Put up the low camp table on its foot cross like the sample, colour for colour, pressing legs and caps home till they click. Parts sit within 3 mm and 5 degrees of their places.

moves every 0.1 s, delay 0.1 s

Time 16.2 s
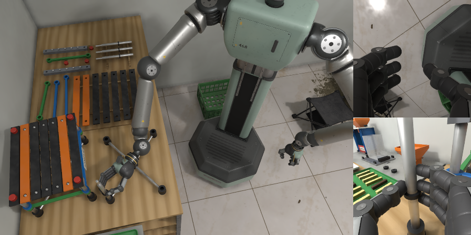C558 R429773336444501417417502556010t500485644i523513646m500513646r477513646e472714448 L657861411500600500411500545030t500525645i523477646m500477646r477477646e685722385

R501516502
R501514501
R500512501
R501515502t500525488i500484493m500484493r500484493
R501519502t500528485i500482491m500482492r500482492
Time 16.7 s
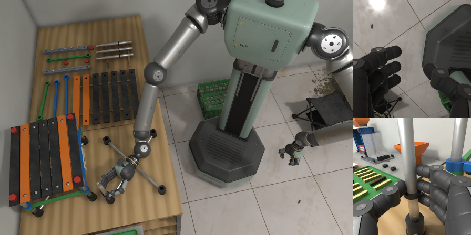C558 R429778336444498417417503556010t500485644i523513646m500513646r477513646e479721446 L657861411500600499411500545030t500525645i523477646m500477646r477477646e685722385

R501521502t500533479
R502521503
Ri500482492
hold
hold
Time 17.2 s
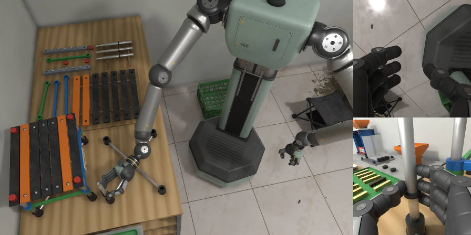C558 R429779336444497417417503556009t500486643i523513646m500513646r477513646e481723446 L657861411500600499411500545030t500525645i523477646m500477646r477477646e685722385

R500511502502500500500t500526486i500486494m500486494r500486494
R500502501501500500500t500509496i500495498m500495498r500495498
R500501501500500500500t500499500i500501500m500501500r500501500
hold
R500500502i500501500m500501500r500501500
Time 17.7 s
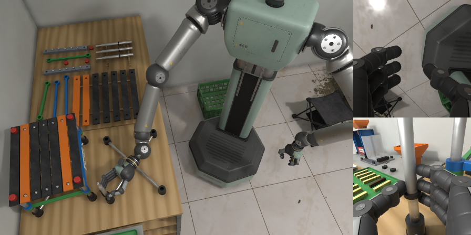C558 R429778336443497418418503557013t500484644i523514646m500514646r477514646e479722446 L657861411500600500411500545030t500525645i523477646m500477646r477477646e685722385

R501500503t500499500i500501500m500501500r500501500
R504500508t500498500i500503500m500503500r500503500
R508500514t500493500i500508500m500508500r500507500
R512499519t500491500m500509500r500507500
R513498521t500493501m500506500r500506501
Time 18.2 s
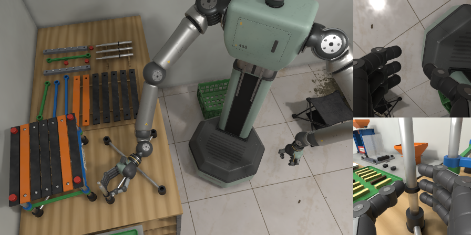C558 R432779341443497418418503557024t500479644i523520646m500520646r477520646e475719449 L657861411500600500411500545030t500525645i523477646m500477646r477477646e685722385

R510498517t500497501
R506499510
R502499505
hold
hold
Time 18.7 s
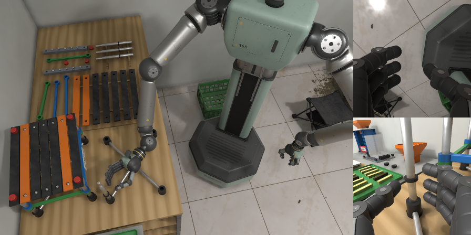C558 R435778346443497418418503557030t500475645i523522646m500523646r477523647e472717450 L657861411500600500411500545030t500525645i523477646m500477646r477477646e685722385

hold
R501499501
hold
R501499500
R501499500
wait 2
R498501510502500496500t500498500i500503500m500502500r500502500
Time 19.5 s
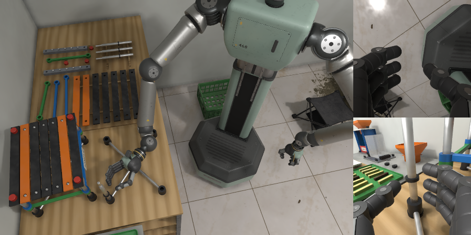C558 R436778345443497418418503556030t500475645i523522646m500523646r477523647e472717450 L657861411500600500411500545030t500525645i523477646m500477646r477477646e685722385

R496502522505500491500t500494500i500506500m500506500r500506500
R491499540507500487500t500491500i500509500m500509500r500509500e464464529
R488496555509501484500t500489500i500511500m500511500r500511500
R487494563509501484500t500488500i500512500m500512500r500512500e461463559
R488493563508501485500t500490500e469471568
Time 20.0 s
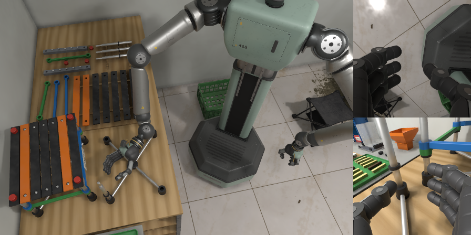C558 R432779364444518419420513558048t500467645i523532646m500532646r477532647e454700469 L657861411500600500411500545030t500525645i523477646m500477646r477477646e685722385

R488493563508502487500e478478572
R489493562508502487500e486481576
R490493560507502488500e494481573
R490494561507502488500e500480568
R489494562507502488500e507480568
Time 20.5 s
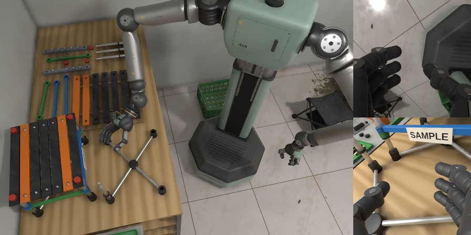C558 R426776397449542425426523564062t500459645i523539646m500539646r477539647e448689509 L657861411500600500411500545030t500525645i523477646m500477646r477477646e685722385

R490495561507502489500
R491496562507503489500
R491496562508504489500
R492497562508504489500
R492497562508504489500
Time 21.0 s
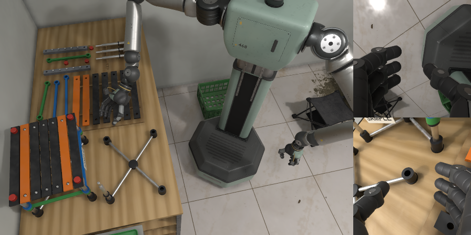C558 R420774430456562435435528571063t500459645i523539646m500539646r477539647e459680541 L657861411500600500411500545030t500525645i523477646m500477646r477477646e685722385

R492498561508504489500
R493499560508504489500e524491533
R493500560508504490500e524492528
R493500560508504490500e522492524
R494500561509505490500
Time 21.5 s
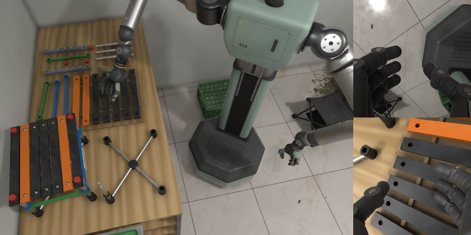C558 R416774464465578448447529580063t500459645i523539646m500539646r477539647e473675559 L657861411500600499411500545030t500525645i523477646m500477646r477477646e685722385

R494501562509505490500
R495502561509505490500e513490511
R495502560509506490500e510491508
R496502560510506490500e504491502
R496503562511506490500e502490501
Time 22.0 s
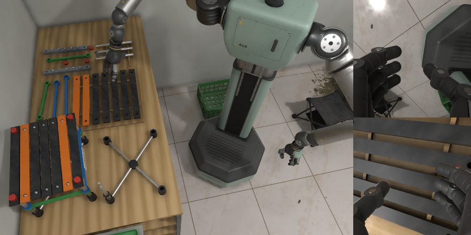C558 R413776497477591465460524589063t500459645i523539646m500539646r477539647e479669564 L657861411500600500411500545030t500525645i523477646m500477646r477477646e685722385

R497505561511506491500e498492497
R497506559511506491500e494493494
R498507561512507490500e490497491
R499508557512507490500
R501508549511507492500
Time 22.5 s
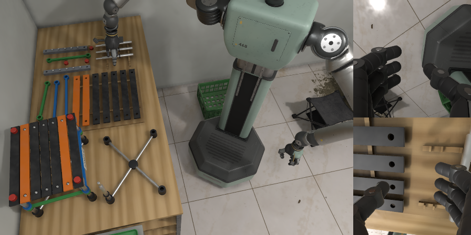C558 R411780531492599487475511596063t500459645i523539646m500539646r477539647e475666561 L657861411500600499411500545030t500525645i523477646m500477646r477477646e685722385

R501507538510505494500
R500505526506503496500
R499504514
R500502506501500500500
R501500502
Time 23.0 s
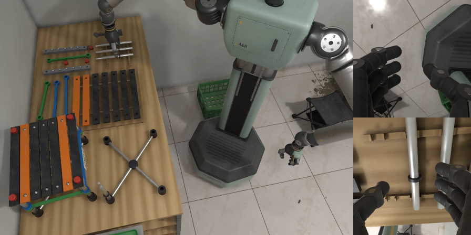C558 R411784547501600498482502598063t500459645i523539646m500539646r477539647e471666557 L657861411500600499411500545030t500525645i523477646m500477646r477477646e685722385

hold
hold
hold
hold
R503512500500501500500t500504500i500497500m500497500r500496500
R504524500t500507500i500493500m500493500r500493500
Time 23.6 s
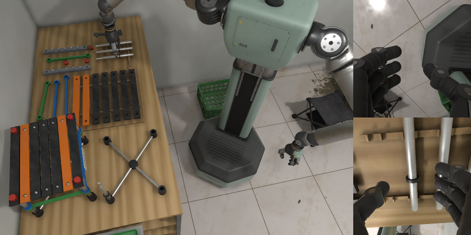C558 R411786547501600499482501598062t500459645i523539646m500539646r477539647e471667556 L657861411500600499411500545030t500525645i523477646m500477646r477477646e685722385

R503524500t500510500i500490500m500490500r500490500
R502518500t500512500i500488500m500488500r500489500e497510498
R501510501t500512500i500488500m500488500r500488500e499508500
R501505500t500512500i500488500m500489500r500488500e498504498
R502502500t500512500i500488500m500489500r500487500
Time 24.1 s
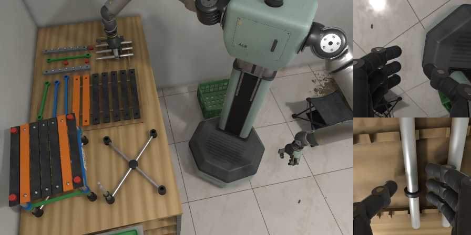C558 R411795547501600499483501598033t500473645i523523647m500524646r477523647e468672554 L657861411500600499411500545030t500525645i523477646m500477646r477477646e685722385

Rt500512500i500488500m500489500r500487500
Rt500511500i500495500m500490500r500494500
R501499501t500505500i500495500m500495500r500494499
Rt500503500i500499500m500499500r500498499
Rt500513494i500492497m500494497r500491496
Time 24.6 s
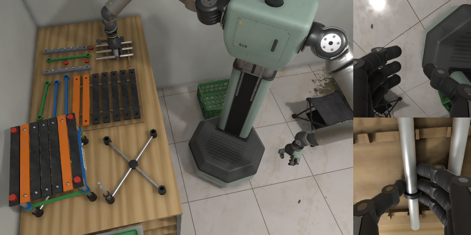C558 R412796547501600499483501598013t500483646i523514647m500514647r477514647e468672554 L657861411500600499411500545030t500525645i523477646m500477646r477477646e685722385

Rt500525487i500486495m500488495r500485494
Rt500529483i500484493m500485493r500483493
Rt500527485i500486494m500487495
Rt500522489i500488495m500489496r500486495
R501496500t500519491i500489496m500490497r500488496
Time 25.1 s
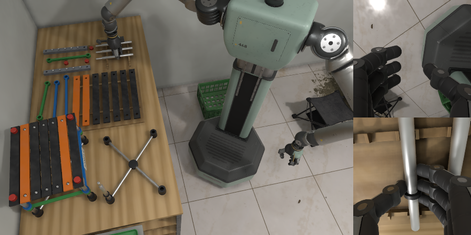C558 R412796547501600499483501598010t500485644i523513646m500513646r477513647e468672554 L657861411500600499411500545030t500525645i523477646m500477646r477477646e685722385

R501486500
R503474499500502500500m500490496
R507461491498510498500
R511454479495518495500
R514459465493526492500t500522489i500487495m500488495r500486494e509495508
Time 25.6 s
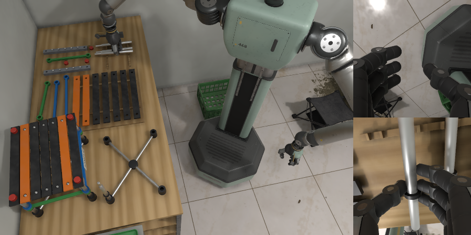C558 R414781542503600495496505600010t500485644i523513647m500513646r477513647e473666558 L657861411500600499411500545030t500525645i523477646m500477646r477477646e685722385

R515470453493532490500t500524487i500486494m500487494r500485493e504506505
R513480444494534488500t500525487r500484494
R512485441494534486500
R512490440495533485500i500485494m500487495
R511492439496532484500
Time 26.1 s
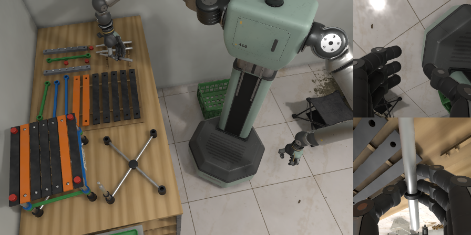C558 R421769513518596478556508583010t500485644i523513646m500513646r477512647e471670557 L657861411500600500411500545030t500525645i523477646m500477646r477477646e685722385

R513493437497532483500
R513494438499531482500
R513495440500529482500
R514495439500529481500
R515495440501528480500
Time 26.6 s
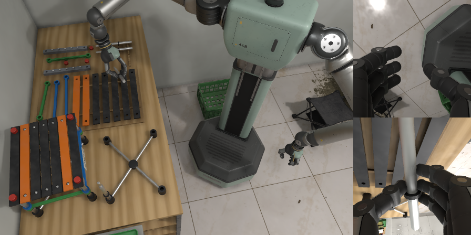C558 R428766479533587462590483539010t500485644i523513646m500513646r477513647e462676547 L657861411500600500411500545030t500525645i523477646m500477646r477477646e685722385

R515495440502528479500
R515495439502527478500
R515495441503526478500
R517494441504525477500t500524488i500486495
R518494441505524475500
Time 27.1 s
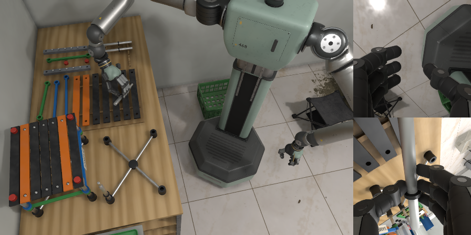C558 R436763445545573448583444493010t500485644i523513646m500513646r477512647e455679534 L657861411500600500411500545030t500525645i523477646m500477646r477477646e685722385

R518494441506524474500
R518494441506523473500
R520494440507522472500
R520494443508521471500
R521494444509520470500
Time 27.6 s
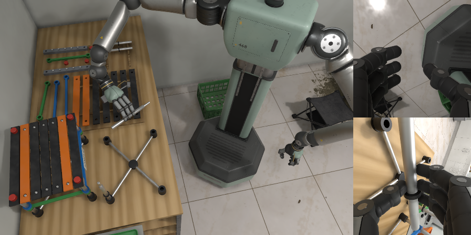C558 R447760412555555437534416457010t500485644i523513647m500513646r477512647e449683518 L657861411500600500411500545030t500525645i523477646m500477646r477477646e685722385

R522495445509518470500t500523488i500487494m500488495r500486494
R523495444509517468500
R524496446510516468500
R525497448511514467500
R525498449511513466500
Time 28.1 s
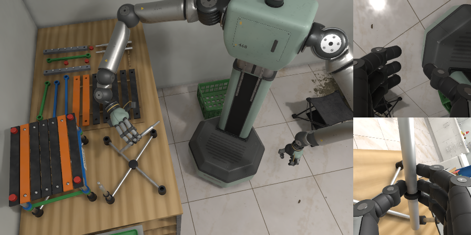C558 R460757382562533429471426440010t500485644i523513646m500513646r477512647e449695500 L657861411500600500411500545030t500525645i523477646m500477646r477477646e685722385

R526501452511511467500
R528503453512509466500e514536464
R528507455512507466500e518537461
R528511457512506466500
R525515465511504471500
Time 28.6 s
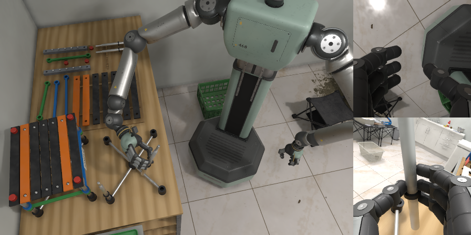C558 R474760357565508425428475435010t500485644i523513646m500513646r477512647e457715480 L657861411500600500411500545030t500525645i523477646m500477646r477477646e685722385

R520516475508503478500
R514513484505502485500
R509508492503501491500t500522489m500489495
R504503497t500517493i500490497m500491497r500489496
hold
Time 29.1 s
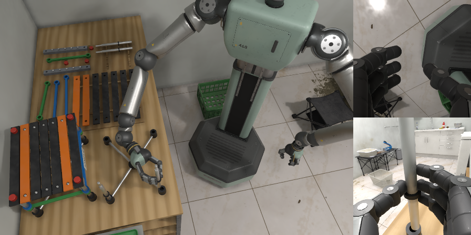C558 R481766348565499424424500435010t500485645i523513646m500513646r477512647e465724470 L657861411500600500411500545030t500525645i523477646m500477646r477477646e685722385

Ri500490496
hold
hold
Rt500516493i500491497m500492497r500490496
hold
R499498502m500493497
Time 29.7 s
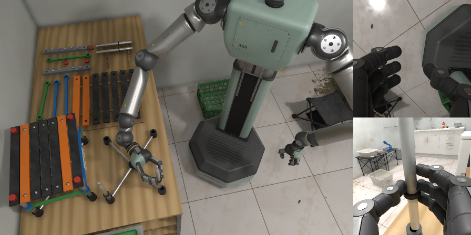C558 R481766348564499424424500436011t500484645i523513647m500513646r477512647e465724471 L657861411500600500411500545030t500525645i523477646m500477646r477477646e685722385

hold
R500499501
Rt500515493
hold
R503500499
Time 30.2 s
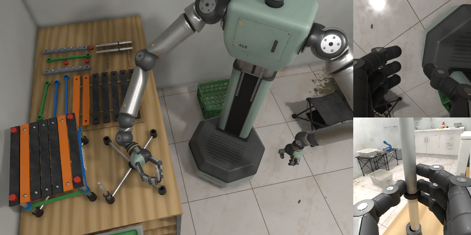C558 R480766348564499424424500436011t500484645i523513647m500513646r477512647e465724471 L657861411500600500411500545030t500525645i523477646m500477646r477477646e685722385

R509504496
R510507496
R505507499t500517493i500491496m500492497
R501505501
R500505501
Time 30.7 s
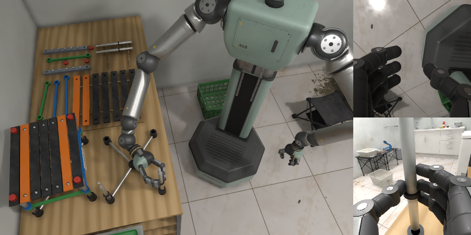C558 R483769346564499424424500436011t500484645i523513647m500513646r477512647e468726468 L657861411500600500411500545030t500525645i523477646m500477646r477477646e685722385

R500505501
R500507501
R501506501
hold
hold
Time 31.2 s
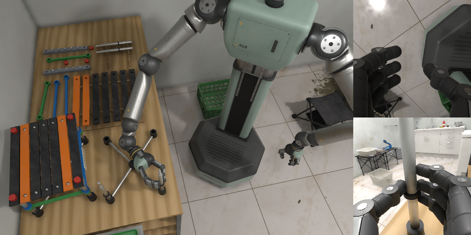C558 R483772346564499424424500436011t500484645i523513646m500513646r477512647e469727466 L657861411500600500411500545030t500525645i523477646m500477646r477477646e685722385

hold
R500505502500499499500
R499512501499499499500
R500515500
R501514501
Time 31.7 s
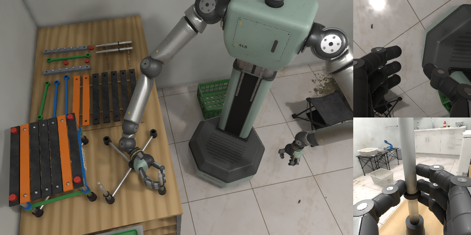C558 R483777346565498424424500435011t500484645i523513646m500513646r477512647e473729462 L657861411500600500411500545030t500525645i523477646m500477646r477477646e685722385

R501511502
R501514503t500520490i500489495m500490496r500489495
R500517502t500523488i500488495m500489495r500487494
R500519502t500525487i500486495m500488495r500486494
Rt500526486i500486494m500487495r500485494
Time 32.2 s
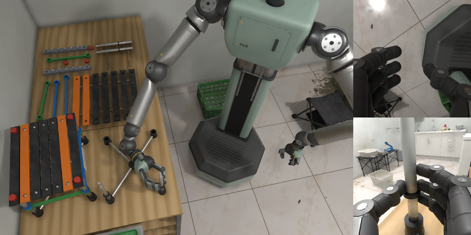C558 R483778346566496425424498434010t500485645i523513646m500513646r477512646e477729457 L657861411500600499411500545030t500525645i523477646m500477646r477477646e685722385

Rt500527486i500485494
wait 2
R500509502502500500500t500514494i500492497m500493497r500492497
R500501502500499500500t500500499i500500501m500499500r500499500
R500500501t500499500i500501500m500501500r500501500
hold
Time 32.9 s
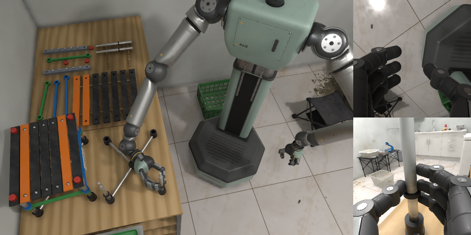C558 R483778346566495425425499434012t500483645i523513647m500513646r477512646e476729458 L657861411500600500411500545030t500525645i523477646m500477646r477477646e685722385

Rt500501500i500502500m500502500r500502500
R500500503t500500499i500502500m500502500
R494500510t500496500i500505500m500505500r500505500
R485499520500501501500t500491500i500509500m500508500r500509500
R475494535497500508500t500486500i500511500m500511501r500512500
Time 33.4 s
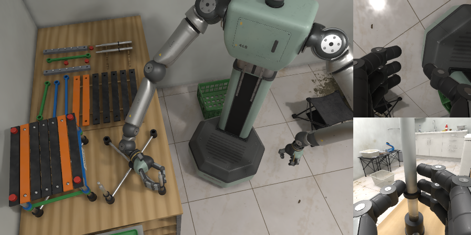C558 R481778348566496425425499434018t500481645i523517647m500516646r477516646e473729463 L657861411500600500411500545030t500525645i523477646m500477646r477477646e685722385

R470488546493500517500t500487500i500513500m500513501r500513500
R475486554490499524500t500487500i500512500m500513500r500513500
R485486558489497530500t500488500i500512500m500513500r500513500e464462558
R493487559488496533500t500490500i500510500m500511500r500511500e469454555
R498489559488494532500t500494500
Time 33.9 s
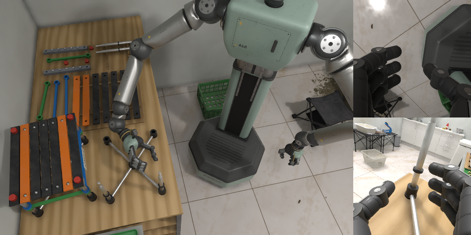C558 R469773375565512425435459436053t500464645i523534647m500534647r477534647e454712493 L657861411500600499411500545030t500525645i523477646m500477646r477477646e685722385

R500491562488492532500
R500493562489491531500
R500494561489490530500
R500495562489488531500
R500496562489487531500
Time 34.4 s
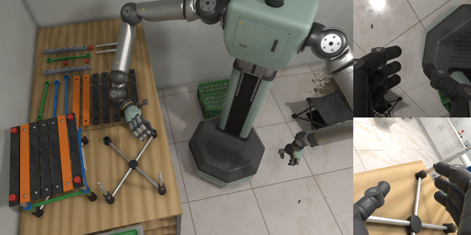C558 R469770408562534429481419444062t500460645i523539647m500539647r477539647e451689520 L657861411500600500411500545030t500525645i523477646m500477646r477477646e685722385

R499497561490486530500
R497497561491484529500
R495498560492482528500
R493499560492482527500
R492499560492481527500e519477530
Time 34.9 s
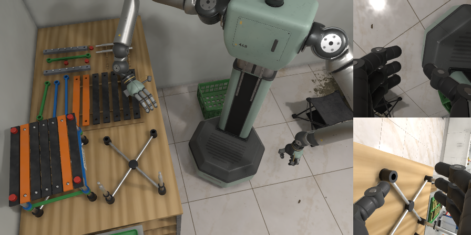C558 R466769441555555437541416463062t500460645i523539647m500539647r477539647e459674541 L657861411500600500411500545030t500525645i523477646m500477646r477477646e685722385

R490499559493480527500
R488499559494478526500
R486500560494477525500
R485501559494477524500
R483501558496476523500
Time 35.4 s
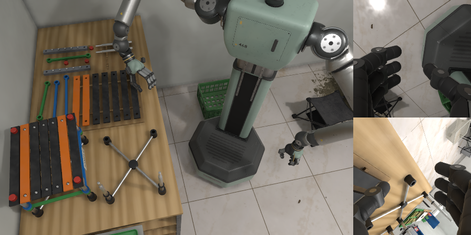C558 R460770473546572448583445497062t500460645i523539647m500539647r477539647e469659552 L657861411500600500411500545030t500525645i523477646m500477646r477477646e685722385

R481501558497475523500
R479501557497474522500
R478502556497474521500e506481498
R476503555498473520500e504485497
R474503555499472519500
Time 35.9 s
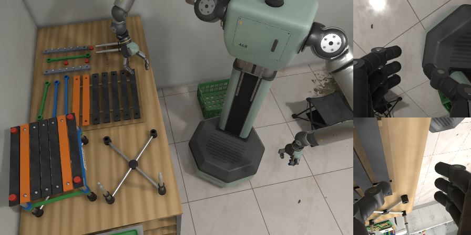C558 R448772504534586461590483541062t500460645i523539647m500539647r477539647e473648552 L657861411500600500411500545030t500525645i523477646m500477646r477477646e685722385

R472503554500471518500
R471503552501471518500
R470504551502471517500
R469505549503471515500
R467506548504469515500
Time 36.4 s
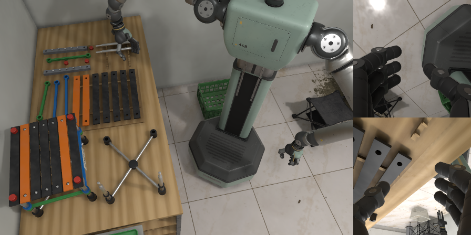C558 R431775533521595477557508582062t500460645i523539647m500539647r477539647e469645546 L657861411500600500411500545030t500525645i523477646m500477646r477477646e685722385

R466507545505468514500
R466509543506467513500
R469510537506469511500
R475510528506473509500
R483510519505479507500
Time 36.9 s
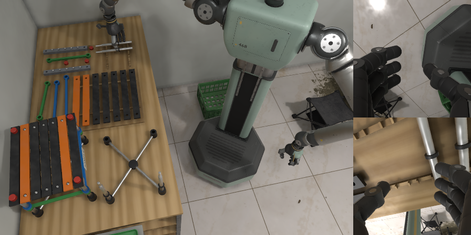C558 R413780556507600493501507600062t500460645i523539647m500539647r477539647e462652540 L657861411500600499411500545030t500525645i523477646m500477646r477477646e685722385

R490509511504486505500
R496507506502493503500
hold
R501500501
hold
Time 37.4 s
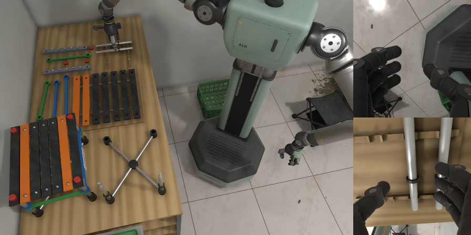C558 R409785561501600498482502598062t500460645i523539647m500539647r477539647e461655539 L657861411500600499411500545030t500525645i523477646m500477646r477477646e685722385

hold
hold
hold
R502499500
R502499499
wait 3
R504513501t500504500i500496500m500496500r500497500
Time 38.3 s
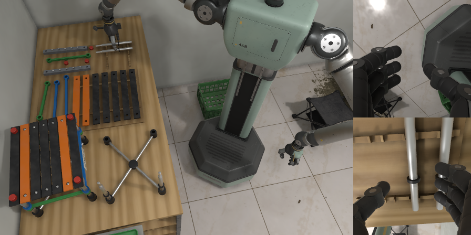C558 R409785560501600498483502598062t500460645i523539647m500539647r477539647e461655539 L657861411500600500411500545030t500525645i523477646m500477646r477477646e685722385

R506526502500501500500t500507500i500493500m500493500r500493500
R505527502t500510500i500490500m500490500r500490500
R502517502t500512500i500489500m500489500r500488500
R501511500t500512500i500488500m500488500r500488500
R501505500t500512500i500488500m500488500r500488500
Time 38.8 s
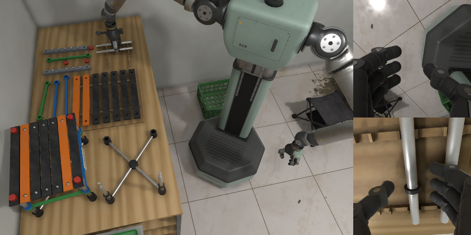C558 R410795561502600498483502599042t500469645i523528647m500529647r477529647e459664539 L657861411500600499411500545030t500525645i523477646m500477646r477477646e685722385

R502501500t500512500i500487500m500487500r500488500
Rt500512500i500487500m500487500r500488500
Rt500510500i500494500m500494500r500495500
R501499501t500505500i500495499m500494499r500495500
Rt500501500m500498499r500499500
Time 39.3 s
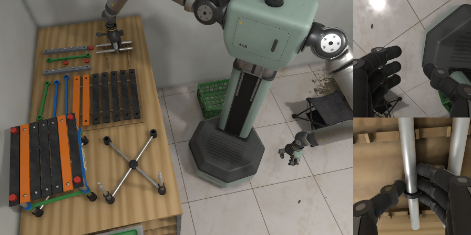C558 R411796561501600498483502599013t500483645i523514648m500514647r477515647e458665539 L657861411500600499411500545030t500525645i523477646m500477646r477477646e685722385

Rt500511495i500491497m500492497r500493498
Rt500521489i500487495m500488495r500489495
Rt500525487i500486494m500486494r500487494
R501499500t500523488m500487495r500489495
Rt500517492i500489496m500490496r500491497
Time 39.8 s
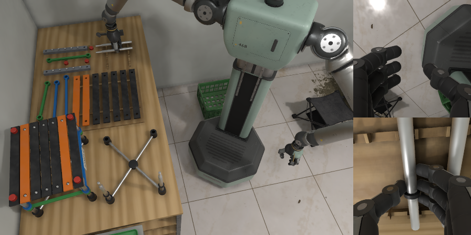C558 R411797561501600498483502599010t500485644i523512647m500513647r477513646e458665539 L657861411500600499411500545030t500525645i523477646m500477646r477477646e685722385

R501497500
R501487500e504489503
R502475498t500519491i500488495m500489496r500490496e507478504
R503466488496497501500t500518492i500489496
R504464475491492501500
R504475459485487502500t500519491
